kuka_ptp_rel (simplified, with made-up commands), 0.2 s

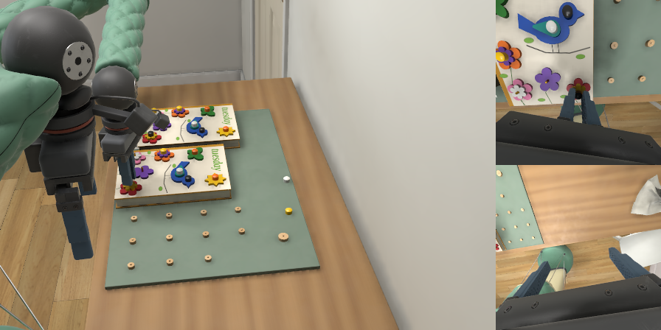R joints 148 79 -111 120 -61 115 -134, 494 -474 342, 0 0 -100, 0 -100 0, 110. L joints 109 31 -100 130 102 -79 77, 516 -4 69, 0 -1 -100, -34 -94 0, 13. Torso joints 447. Camera 595 -1037 775, 14 82 -56, 98 -18 -1

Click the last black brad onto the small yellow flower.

L: PTP_REL {A1 -0.33, A2 -0.08, A3 -0.24, A4 0.05, A5 -0.49, A6 0.17, A7 0.15}
L: GRIP(0.0)
